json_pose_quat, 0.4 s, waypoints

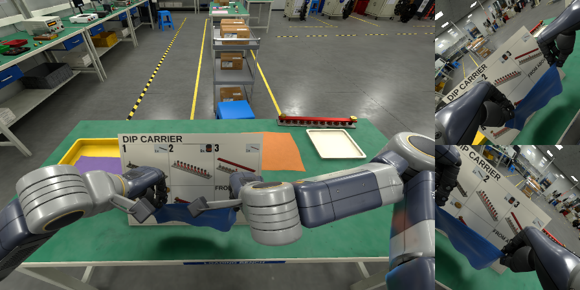R 365 -47 178, 6 2 -100, 100 5 6, 0, tips 16 37 126, 24 52 126, 4 50 127, -12 46 121, -28 49 110. L 361 141 196, 4 -11 -99, -95 31 -7, 0, tips 15 -40 125, 22 -52 126, 4 -50 126, -13 -47 121, -27 -49 110. Base. Head 0 43. Camera 116 0 613, 73 0 -68, 0 -100 0
{"right": {"position": [0.365, -0.047, 0.178], "rotation": [0.015, 0.687, 0.726, 0.028], "gripper": 0.000, "thumb": [0.016, 0.037, 0.126], "index": [0.024, 0.052, 0.126], "middle": [0.004, 0.050, 0.127], "ring": [-0.012, 0.046, 0.121], "little": [-0.028, 0.049, 0.110]}, "left": {"position": [0.361, 0.141, 0.196], "rotation": [0.016, 0.585, -0.809, 0.054], "gripper": 0.000, "thumb": [0.015, -0.040, 0.125], "index": [0.022, -0.052, 0.126], "middle": [0.004, -0.050, 0.126], "ring": [-0.013, -0.047, 0.121], "little": [-0.027, -0.049, 0.110]}, "base": [0.000, 0.000, 0.000], "head": [0.000, 0.749]}

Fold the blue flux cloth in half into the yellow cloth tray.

{"right": {"thumb": [0.017, 0.061, 0.117], "index": [0.020, 0.040, 0.121], "middle": [0.004, 0.042, 0.123], "little": [-0.028, 0.050, 0.110]}, "left": {"position": [0.361, 0.142, 0.196], "thumb": [0.017, -0.061, 0.117], "index": [0.020, -0.038, 0.121], "middle": [0.005, -0.044, 0.122]}, "base": [-0.002, 0.126, 0.000], "head": [0.002, 0.750]}
